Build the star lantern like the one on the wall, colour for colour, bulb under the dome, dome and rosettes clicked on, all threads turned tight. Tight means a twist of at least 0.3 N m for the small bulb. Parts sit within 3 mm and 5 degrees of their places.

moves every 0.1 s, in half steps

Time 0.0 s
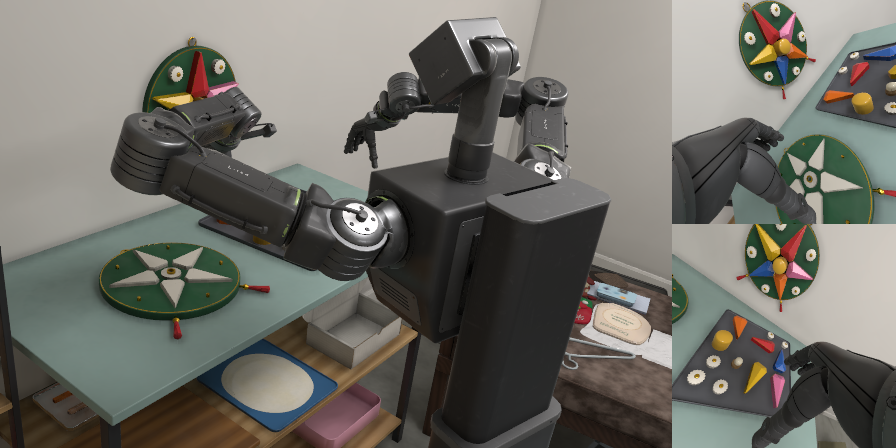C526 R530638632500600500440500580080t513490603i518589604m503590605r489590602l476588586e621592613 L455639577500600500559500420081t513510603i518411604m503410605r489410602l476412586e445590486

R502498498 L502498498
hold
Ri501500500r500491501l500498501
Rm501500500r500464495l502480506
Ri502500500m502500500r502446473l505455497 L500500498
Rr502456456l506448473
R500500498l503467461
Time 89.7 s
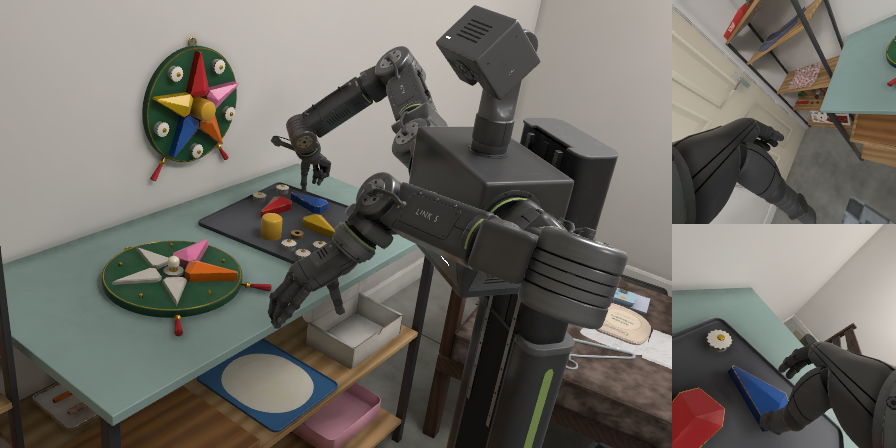C526 R503686695500600499551501586053t513506605i520572605m505572605r492534555l482533550e550594659 L506638467500600500595500530081t513510603i518411604m503410605r489410602l476412586e575585414

R507532511
R504516502
hold
hold
hold
R500498498
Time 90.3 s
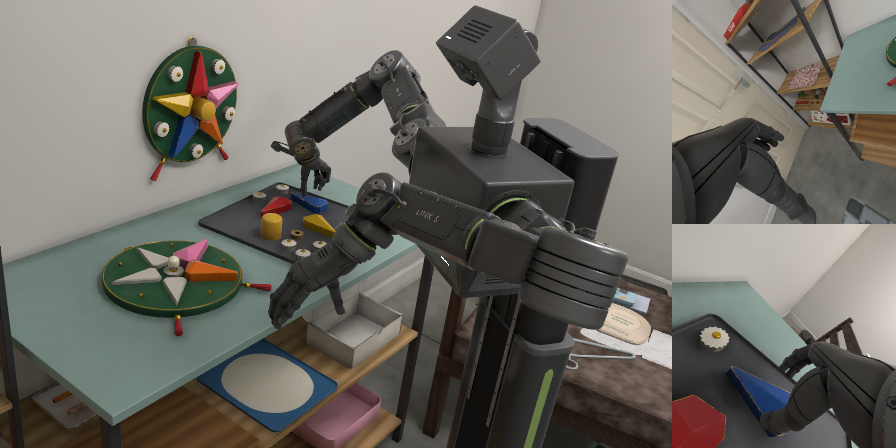C526 R504689696500600500554500584053t513506605i520572605m505572605r492534555l482533550e547597660 L506638467500600500595500530081t513510603i518411604m503410605r489410602l476412586e575585414

hold
hold
hold
R502506498
R502518496
R502530496
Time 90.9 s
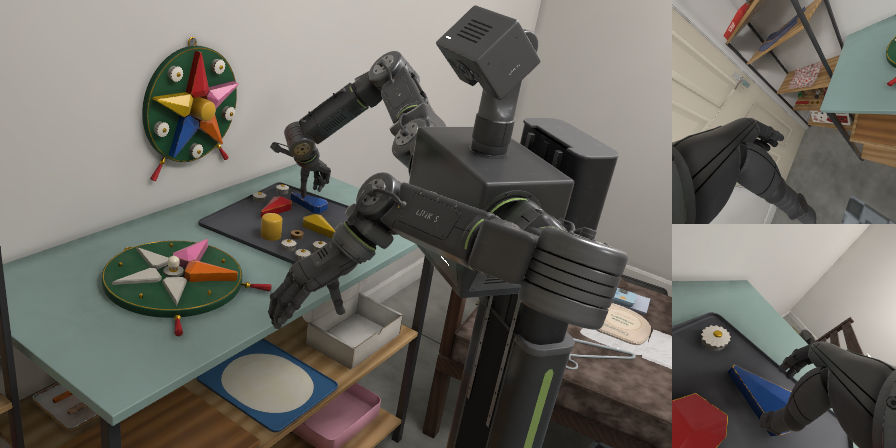C526 R504691696500600500554500584053t513506605i520572605m505572605r492534555l482533550e546598660 L506638467500600500595500530081t513510603i518411604m503410605r489410602l476412586e575585414

R502536496500502500500t500503500i499497500m500497500
R502532498t500505500i499495500m500495500
R504526498i500495500
R502516498t500504500i500495500m500495500
R502506498t500504500i500495500m500495500
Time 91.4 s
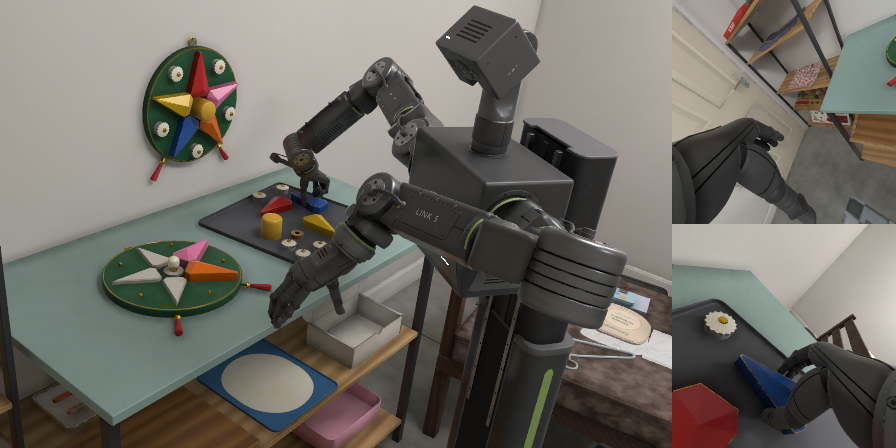C526 R504698695500600500555500584043t513511605i520566605m505567605r492534555l482533550e543601660 L506638467500600500595500530081t513510603i518411604m503410605r489410602l476412586e575585414

R502500498500498500500t500504500i500495500m500495500
Rt499500500i500495500m500498500
Rt500499500i500495500m500501500
Ri500495500
Ri500495500
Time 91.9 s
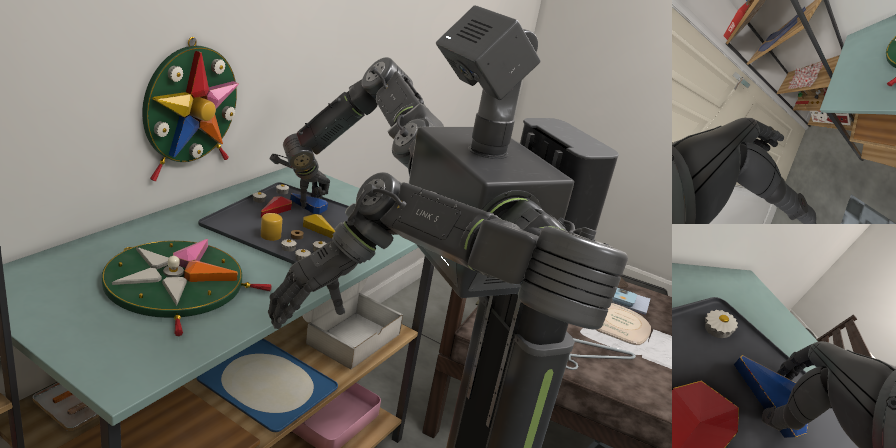C526 R504698695500600500554500584039t513510605i520559606m505565605r492534555l482533550e543601660 L506638467500600500595500530081t513510603i518411604m503410605r489410602l476412586e575585414

R502494500t500506500i500499500m500497500
R502480500t500509499i500499499m500496499r500500498l500500498
R500460498l501500498
R489434491500496502500t501509499i499496499m500496499r500500497
R476414477500486500500t501509499i499494499m500495499l501500498
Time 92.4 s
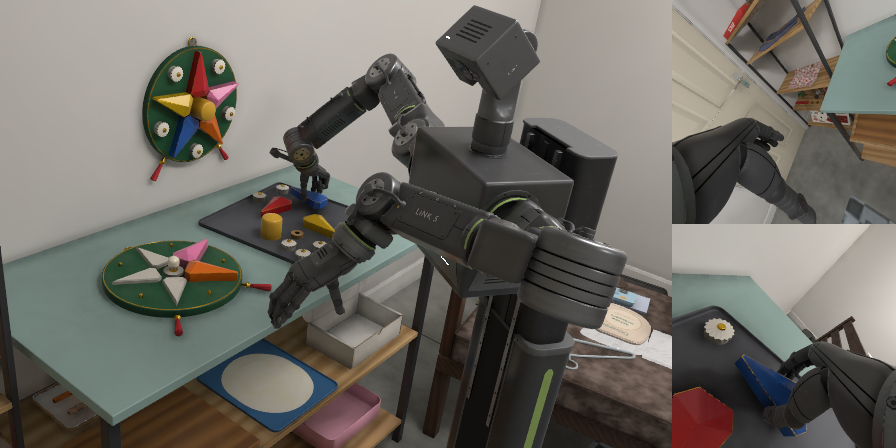C526 R503692695500600500553500585036t513513605i520560605m506564605r492534553l482533548e545598660 L506638467500600500595500530081t513510603i518411604m503410605r489410602l476412586e575585414

R447416452500468500500t501510499m500494499r500500498e509450489
R421432427500450500500t501512499i499493499r500500498l500500498e482452484
R399460407500438500500t501513498m499494499r500500498l500500498e465472486
R390480396500434500500t501515497i499493498m499493498r500500498e464502494
R391494392500432500500r500500498l500501498e464526500
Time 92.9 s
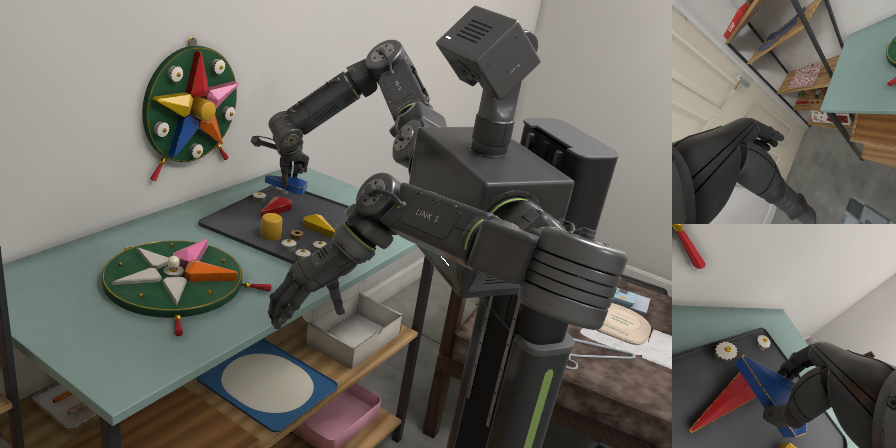C526 R485679679501600500520499598035t513513605i520559605m505563605r492534550l482533545e542591657 L506638467500600500595500530081t513510603i518411604m503410605r489410602l476412586e575585414

R393498392498430502500r500500498
R397500389498428502500t501514498r500501498
R400500383498428502500
R407500376500428502500
R413500370500426502500r500501499l500501499
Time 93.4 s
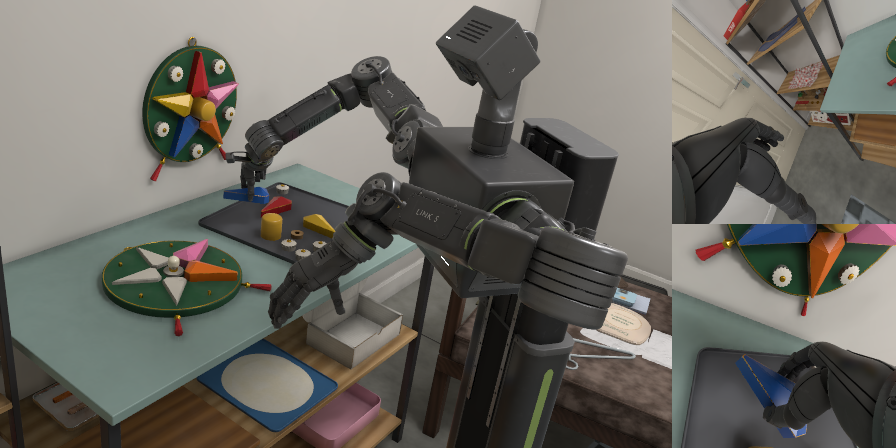C526 R462679654501600500466500594035t513513604i520559605m505563605r492535548l482534544e534602658 L506638467500600500595500530081t513510603i518411604m503410605r489410602l476412586e575585414

R424498365500426502500
R432498360498426502500
R443498355498426502500
R451500352498426502500
R460500349498428502500
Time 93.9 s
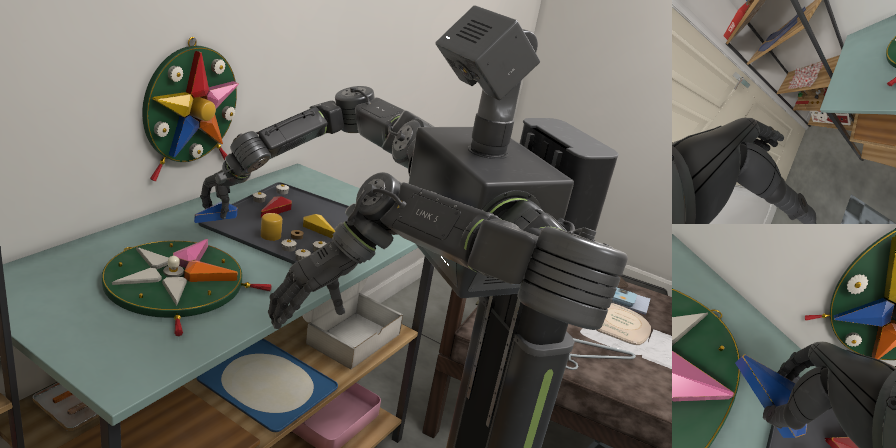C526 R448679624501600500421500561035t513513604i520559605m505563605r492535547l482535543e525619655 L506638467500600500595500530081t513510603i518411604m503410605r489410602l476412586e576585414

R466500348498428502500e450572463
R472498344500430502500e446566456
R476498345500430502500
R480502343498430502500
R480506347498430500500
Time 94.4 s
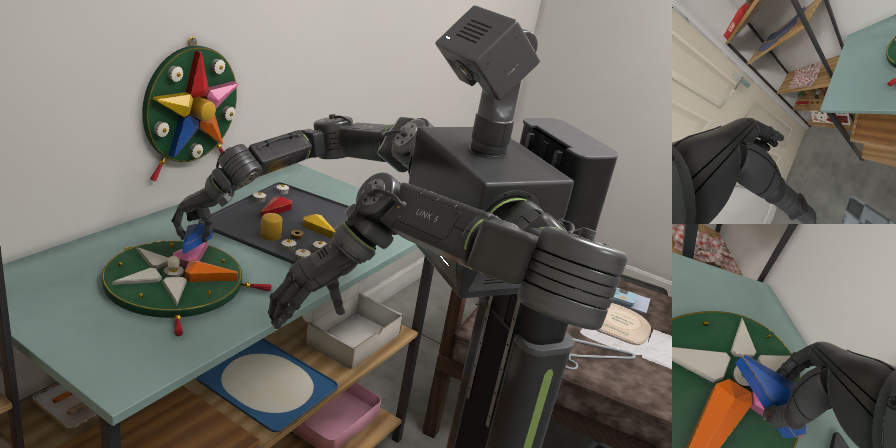C526 R441679590500600501401500512035t513513604i520559605m505563605r492535547l482535543e514634645 L506638467500600500595500530081t513510603i518411604m503410605r489410602l476412586e576585414

R481518359498436500500t500514498r499501499
R480528381498446502500
R488540420498464502500
R494544457498480502500
R500534484
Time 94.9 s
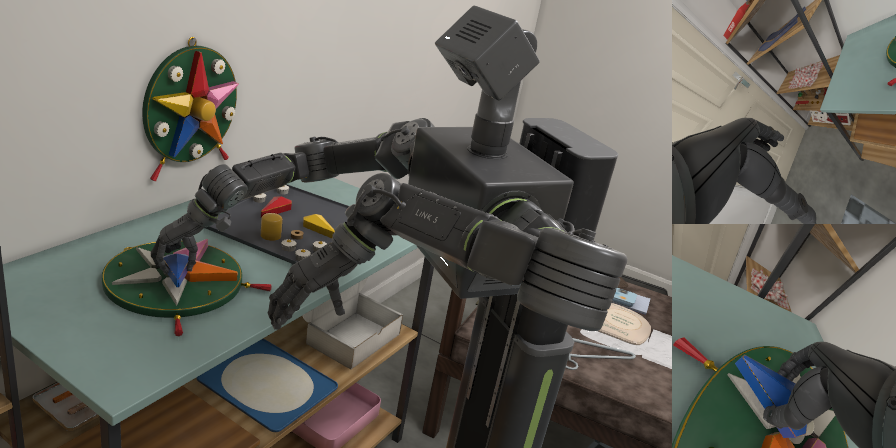C526 R437685567500600500403500477035t512513604i519558605m505563605r491536547l482535543e506644633 L506639467500600500595500530081t513510603i518411604m503410605r489410602l476412586e576585414

hold
hold
R502500500500500500500
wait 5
R502498502
hold
hold
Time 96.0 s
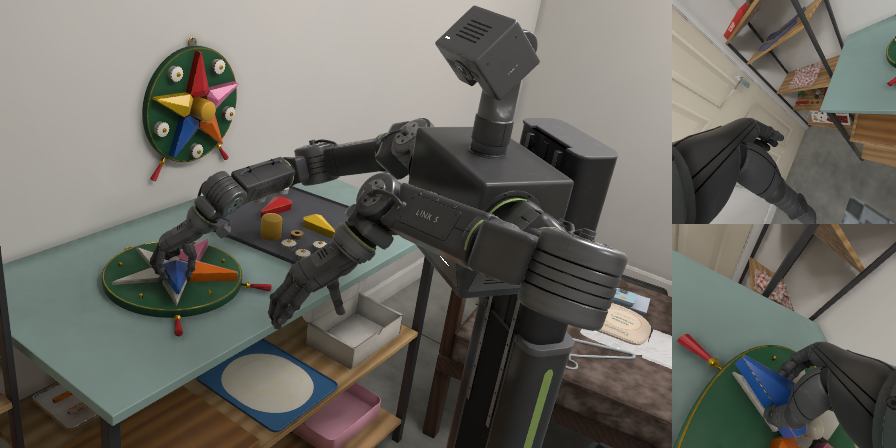C526 R437688567500600500403500475035t512513604i519558605m505563605r491536547l482535543e506645633 L506638467500600500595500530081t513510603i518411604m503410605r489410602l476412586e576585414

hold
R500506500508502503500
R500512500514502503500
R500520498514502503500
R502526498
R502528498
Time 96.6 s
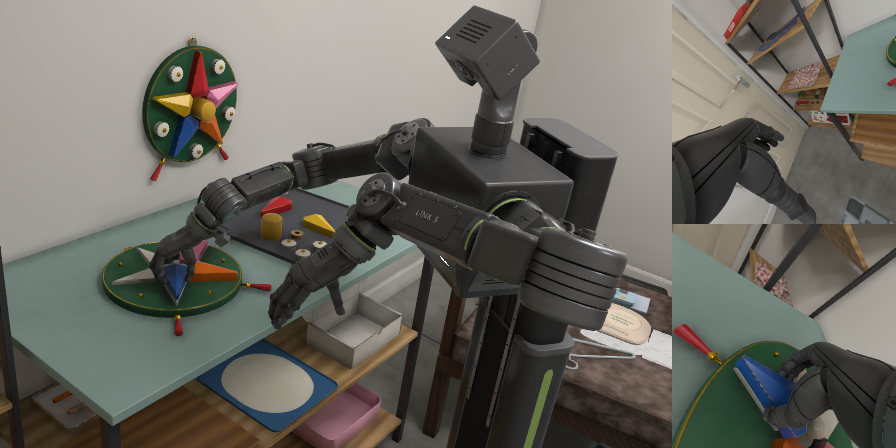C526 R437691567498600507403500476035t512513604i519558605m505563605r491536547l482535543e505647631 L506638467500600500595500530081t513510603i518411604m503410605r489410602l476412586e576585414

R502522500
R502514500
hold
hold
hold
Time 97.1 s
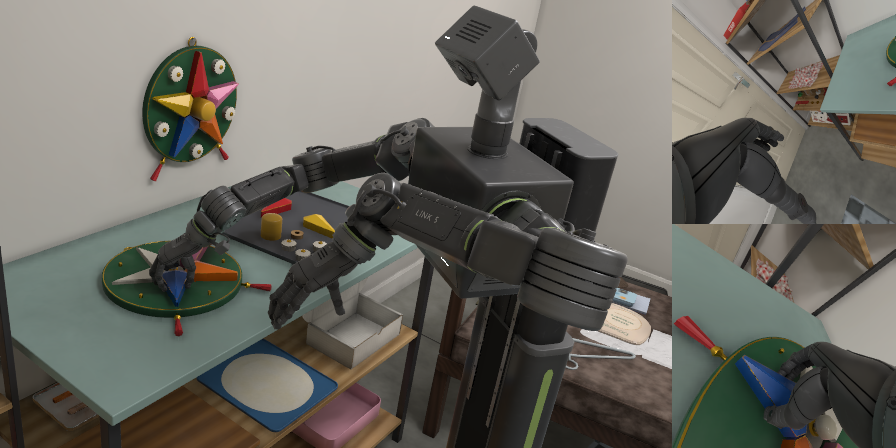C526 R437694567498600507403500476035t512513604i520559605m505563605r491536547l482535543e506648630 L506638467500600500595500530081t513510603i518411604m503410605r489410602l476412586e576585414

hold
hold
hold
R504498498498500500500
R504500496
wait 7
Rt500507499i500496499m500497499
R502498500498498500500t501500500i500499500m500499500
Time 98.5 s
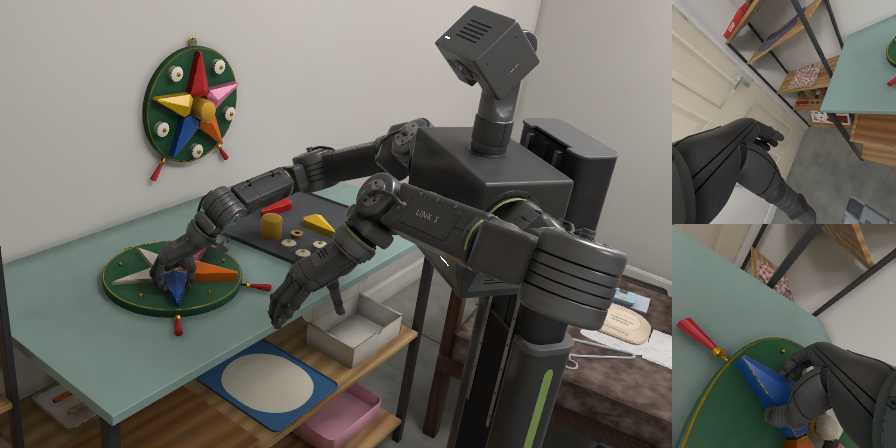C526 R437695566498600506403500476035t512513604i520559605m505564605r491536547l482535543e506648630 L506638467500600500595500530081t513510603i518411604m503410605r489410602l476412586e576585414

Rt500499500i500501500m500501500
R502496500t500498500i500502500m500502500
R504480500t500498500i500502500m500502500
R506460505t500498500i500503500m500503500
R520438524500496500500t500494500i500510500m500507500r500499503l500500501
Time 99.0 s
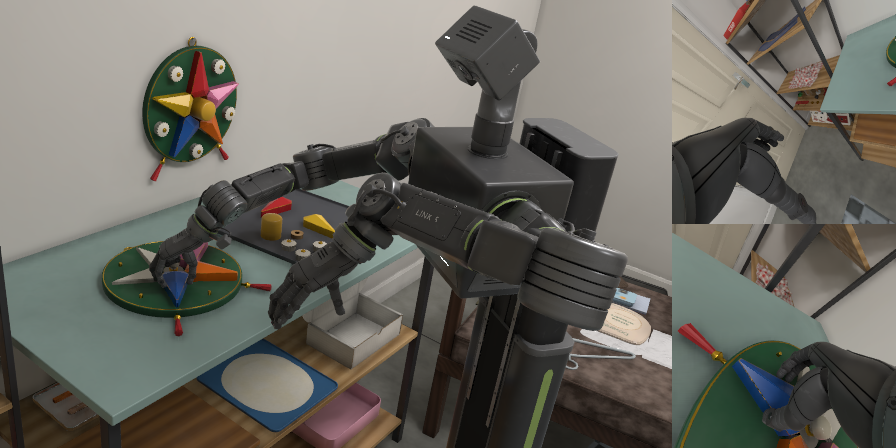C526 R438690566498600505403500475042t512510604i520563605m505567605r491536547l482535543e506647631 L506638467500600500595500530081t513510603i518411604m503410605r489410602l476412586e576585414

R539428550500494500500t500496500i500510500m500506500l500498505
R566440581500488500500t501497500r500498506l500499504
R585460608498486500500r500500504l500499502
R598480623498484498500r500500503l501499502
R601490627498482498500r500500502l501499502
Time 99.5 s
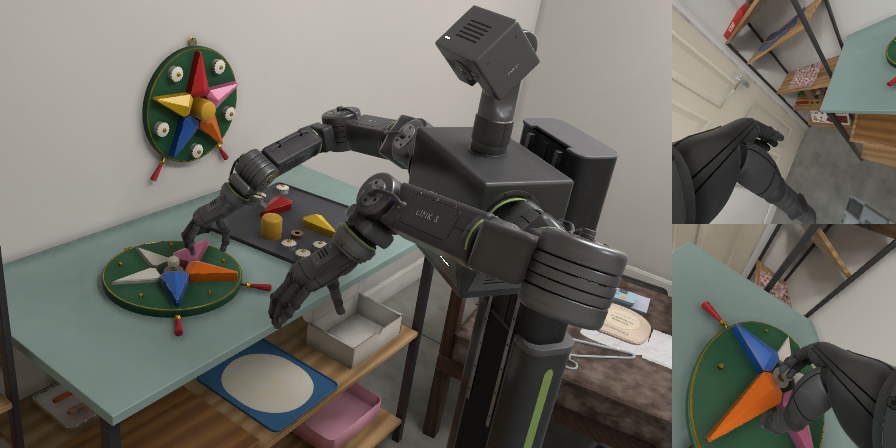C526 R453681587497600504406499466053t513506604i520572605m505572605r491535553l482533548e520629650 L506638467500600500595500530081t513510603i518411604m503410605r489410602l476412586e576585414

R603496628498482498500l501499502e607314558
R603498628498482498500r500500501e604318529
R603500628498484496500r500500501l500500501
R603498630498484498500
R605500630498484498500
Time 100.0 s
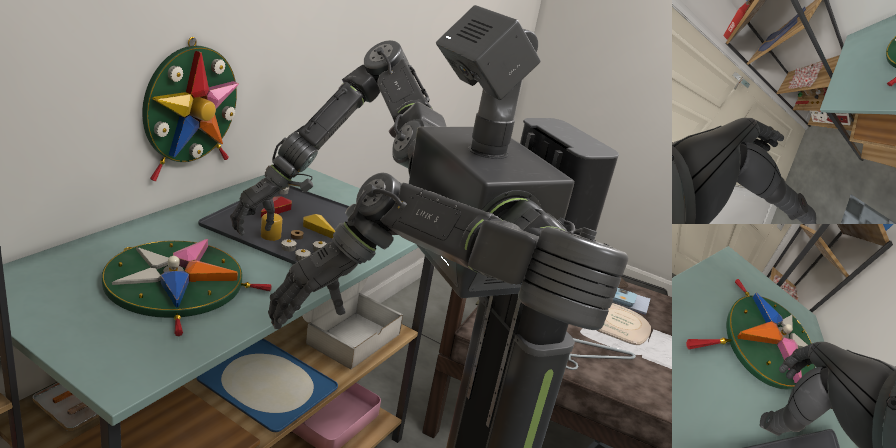C526 R475681615498600502411499454053t513506604i520572605m505572605r491534555l482532549e542591657 L506638467500600500595500530081t513510603i518411604m503410605r489410602l476412586e576585414

R603498630498484498500r500499501
R603498630498482498500
R603498630498482498500
R603500630498482496500
R603504628498484496500
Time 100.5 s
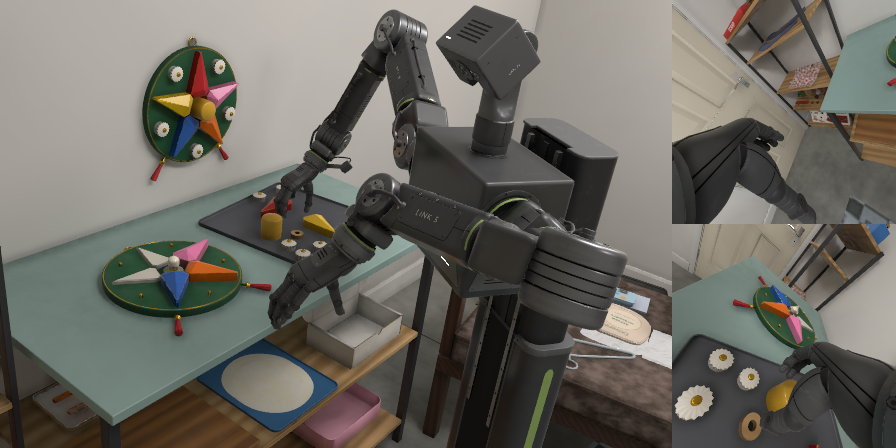C526 R497681644498600500418499443053t513506604i520572605m505572605r491533556l482532550e545571649 L506639467500600500595500530081t513510603i518411604m503410605r489410602l476412586e575585414

R598516619498484496500
R586528604500486498500
R559540571500490498500
R534546538
R515534514
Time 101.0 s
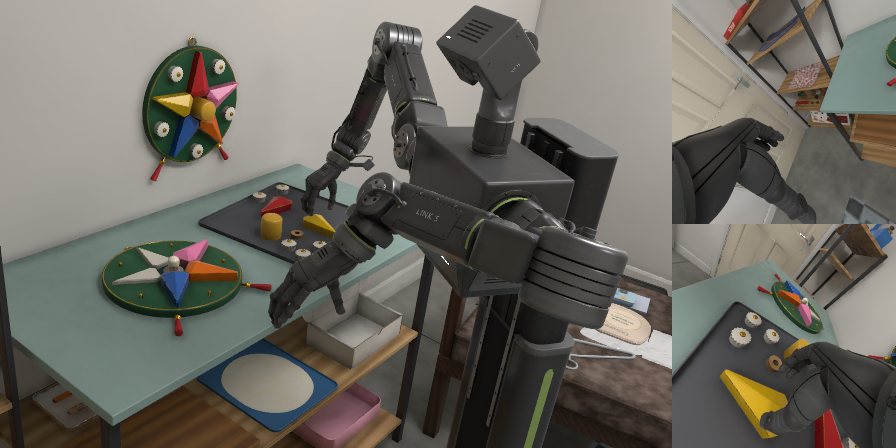C526 R511688661499600499423499437053t513506604i520572605m505572605r491533556l482532550e544577652 L506638467500600500595500530081t513510603i518411604m503410605r489410602l476412586e575585414

hold
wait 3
R502500500
hold
hold
hold
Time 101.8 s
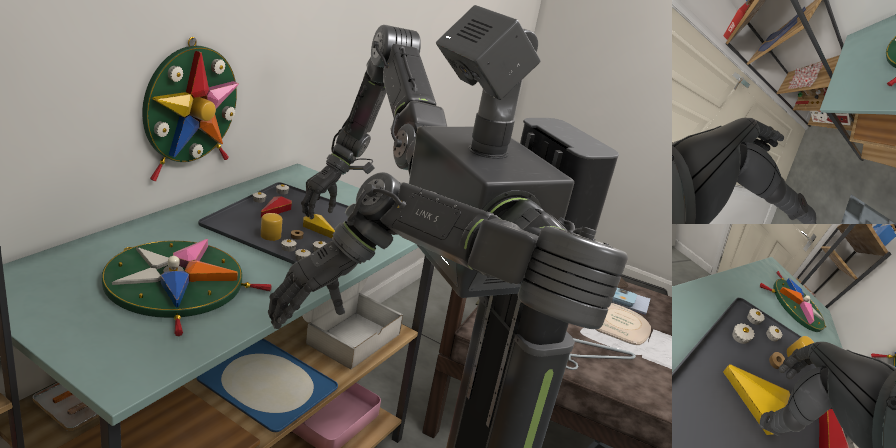C526 R511689662500600500423500436053t513506604i520572605m505572605r491533556l482532550e544579653 L506638467500600500595500530081t513510603i518411604m503410605r489410602l476412586e575585414

R504508498
R504518498500498500500
R504530498
R504534500t500503500i500497500m500497500
R504534500t500505500i500495500m500495500
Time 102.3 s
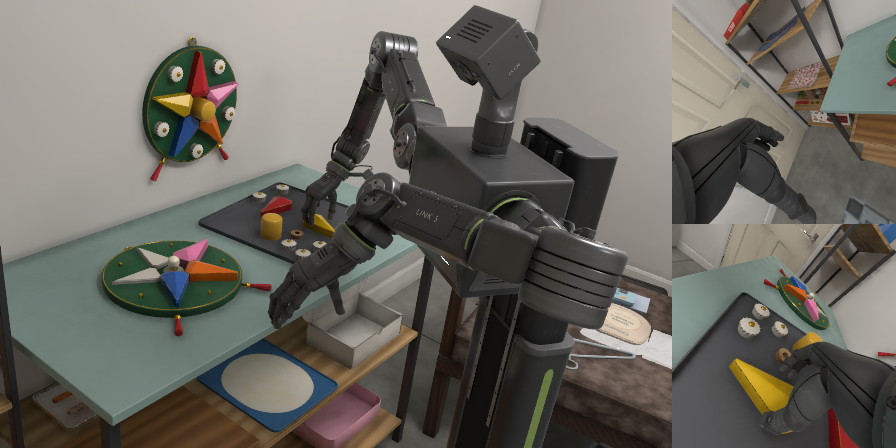C526 R511695662500600500423500436050t513507605i520570605m505571605r491533556l482532550e543583655 L506638467500600500595500530081t513510603i518411604m503410605r489410602l476412586e575585414

R504528500t500505500i500495500
Rt500505500i500495500m500495500
R502506498t500504500i500495500m500495500
Rt500504500i500495500m500495500
Rt500499500i500496500m500501500
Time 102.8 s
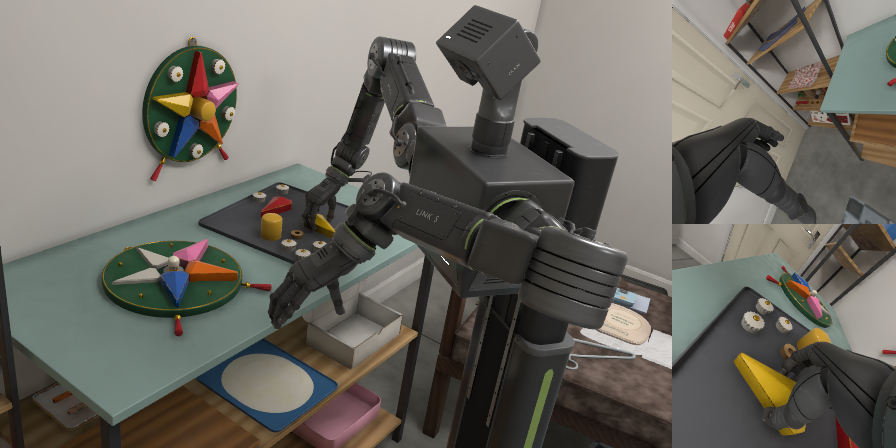C526 R511698662500600500423500436039t513512605i520562605m505565605r491533556l482532550e543586656 L506638467500600500595500530081t513510603i518411604m503410605r489410602l476412586e575585414

R502498498500498500500i500496500
Ri500496500
Rt500503500i500499500m500499500
R502496500t500509499i500499499m500496499r500500499
R502480500t501514498i500496499m500493499r500500497l501501498
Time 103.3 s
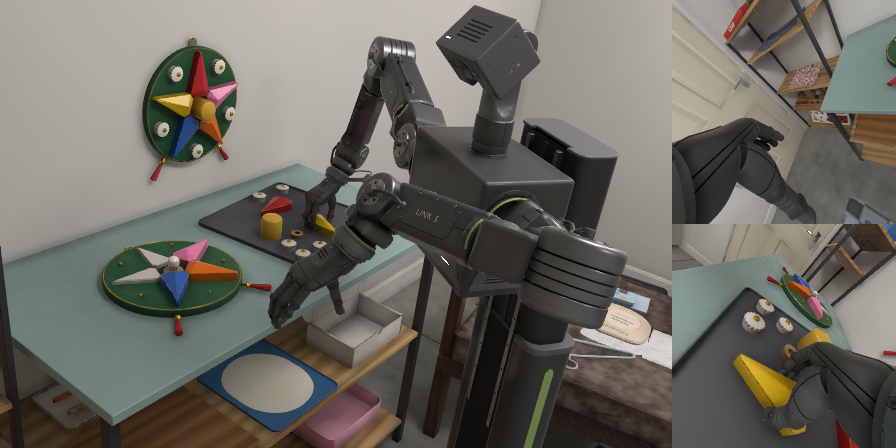C526 R511698662500600500424500435038t513512604i520561605m505565605r491533555l482532550e543586656 L506638467500600500595500530081t513510603i518411604m503410605r489410602l476412586e575585414

R502458496500502500500t501510499i499496499m500495499
R496428483500500500500i499494499m500494499
R486408464500498500500t500509499r500500498l501500498
R465414428t500510499r500500498
R445436394t500513498i500494499r500500498l500500498
